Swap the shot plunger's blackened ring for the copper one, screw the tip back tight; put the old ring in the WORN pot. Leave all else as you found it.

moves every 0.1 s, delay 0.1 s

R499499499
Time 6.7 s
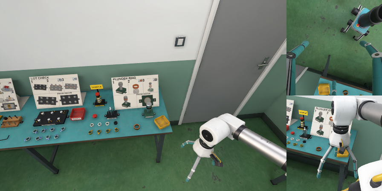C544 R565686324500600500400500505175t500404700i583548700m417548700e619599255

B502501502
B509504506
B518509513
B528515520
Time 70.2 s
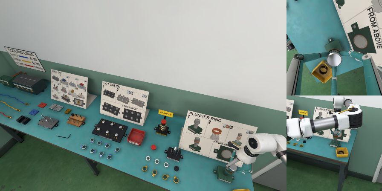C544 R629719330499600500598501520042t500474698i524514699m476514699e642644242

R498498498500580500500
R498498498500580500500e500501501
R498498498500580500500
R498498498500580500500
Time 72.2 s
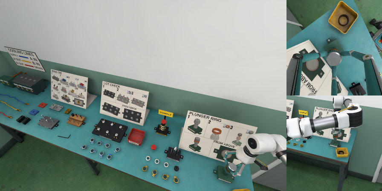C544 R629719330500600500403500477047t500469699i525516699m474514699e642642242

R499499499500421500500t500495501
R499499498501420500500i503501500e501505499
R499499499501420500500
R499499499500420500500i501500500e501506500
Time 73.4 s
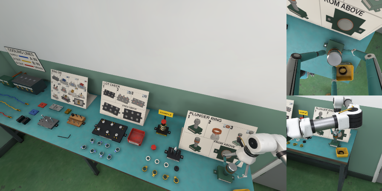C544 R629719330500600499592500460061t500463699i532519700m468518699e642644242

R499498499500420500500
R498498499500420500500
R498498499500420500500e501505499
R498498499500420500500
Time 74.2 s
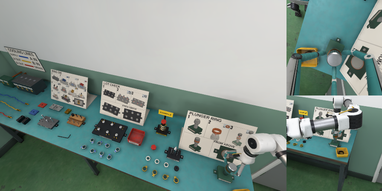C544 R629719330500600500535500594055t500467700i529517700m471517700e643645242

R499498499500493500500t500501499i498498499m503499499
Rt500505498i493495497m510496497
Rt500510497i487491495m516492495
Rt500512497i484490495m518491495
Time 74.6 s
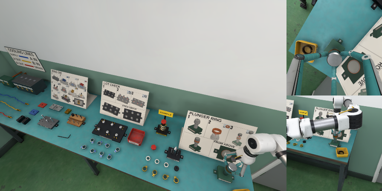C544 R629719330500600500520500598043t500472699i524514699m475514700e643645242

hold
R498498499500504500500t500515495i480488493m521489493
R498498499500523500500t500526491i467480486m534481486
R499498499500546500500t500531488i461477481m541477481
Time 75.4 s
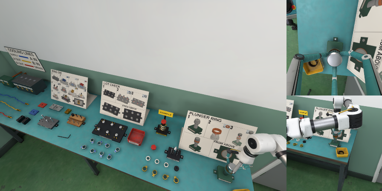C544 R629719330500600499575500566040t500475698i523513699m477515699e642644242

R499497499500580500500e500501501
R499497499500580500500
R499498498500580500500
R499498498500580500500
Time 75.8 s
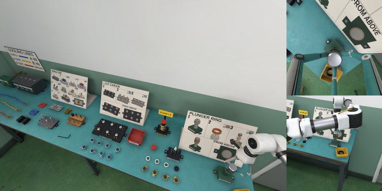C544 R629719330500600500599500489040t500475698i523513699m477514699e642644242

R499498498500580500500e501503498
R499497498500580500500
R498497498500580500500
R498497498500580500500
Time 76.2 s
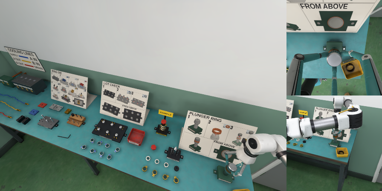C544 R629719330500600500558500419040t500475698i523513699m477514699e642644242

R498497498500579500500
R498497498500579500500
R498497498500580500500e500500500
R497498498500580500500
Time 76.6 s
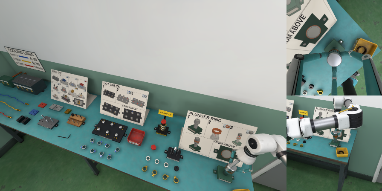C544 R629719330500600500479500402040t500474698i523513699m477514699e642643242

R497497498500580500500
R497497498500580500500i459479482m539474481
R497497498500580500500e500501501
R497497499500580500500
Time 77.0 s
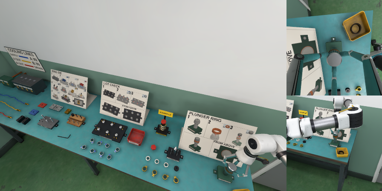C544 R629719330500600500414500450040t500474698i522513699m476513699e642643241

R497497499500580500500
R497497499500578500500
R498497499500571500500
R498497499500562500500e500500500
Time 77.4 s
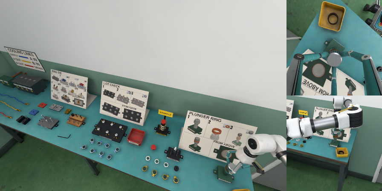C544 R628719330500600500405500530040t500474698i522513699m476513699e642642242

R498497499500551500500
R498497499500542500500
R498497499500535500500i458481482m538472481
R498497499500529500500
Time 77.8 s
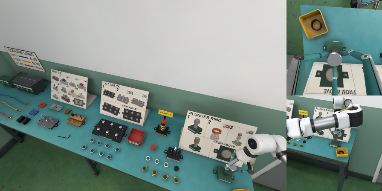C544 R628719330500600500433500575040t500474698i524511699m478515699e641642241

R497497499500525500500i456483481m536471481
R497497499500521500500
R497497499500516500500t500530490i455486481m536470481
R497497499500512500500i454488481m534467481
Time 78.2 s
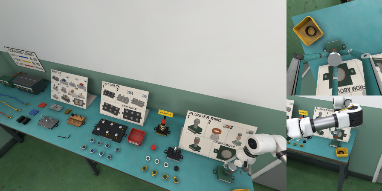C544 R628719330500600500454500589040t500474698i525508699m479517699e641641242

R497497499500509500500i453490481m533465481
R497497499500508500500i452491481m532464481
R498498499500499500500i452493481m531463481
Ri451494481m531462481
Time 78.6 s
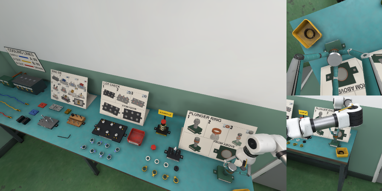C544 R628719330500600500462500592040t500474698i525507699m479518699e641641242

Ri453495481m532461480
hold
Ri453496482m533460480
R500498500500500500500t500522493i466495488m526472487
R500498500500497500500t500506499i490499498m507491498
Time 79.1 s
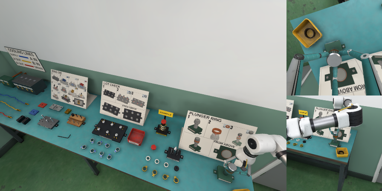C544 R628719330500600500458500591040t500474698i523508698m477517699e642641242

R500498500500494500500t500499500i501500500m499500500
R500498499500492500500t500499500i501501500m499500500
R500496499500491500500t500501500i499500500
R500487499500493500500t500501500i499501500
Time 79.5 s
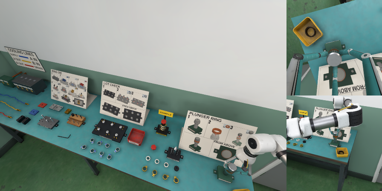C544 R629719330500600500453500588045t500471698i526509699m476518699e642641242

R499475499t500496500i503503500m496502500
R498457498t500487500i510510499m490504500
R494443495t500482501i515514500m486506501
R487436489t500488501i511510500m489504500e498488494
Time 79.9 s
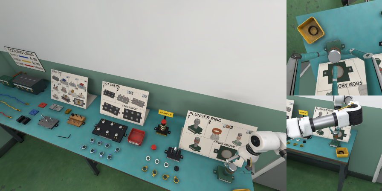C544 R629712330500600500449500586062t500462699i533516699m469520699e641639242

R480436483i505504501m494502500e499491491
R476443479i500501500
R476454479m499500500
R482470484
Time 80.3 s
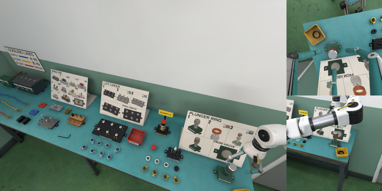C544 R624693326500600500448500586079t500454699i541523699m461523699e641636239

hold
hold
hold
hold
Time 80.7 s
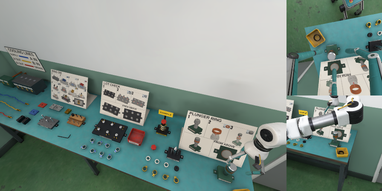C544 R621688323500600500448500586079t500454699i540523699m460523699e641634238

hold
hold
hold
hold
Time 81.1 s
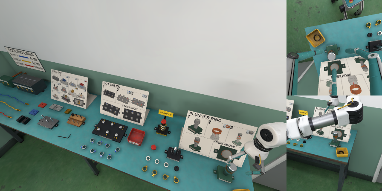C544 R621688323500600500448500586079t500454699i540523699m460523699e641634238

hold
hold
hold
hold
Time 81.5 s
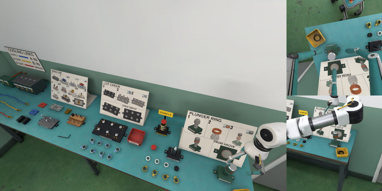C544 R621688323500600500448500586079t500454699i540523699m460523699e641634238

done
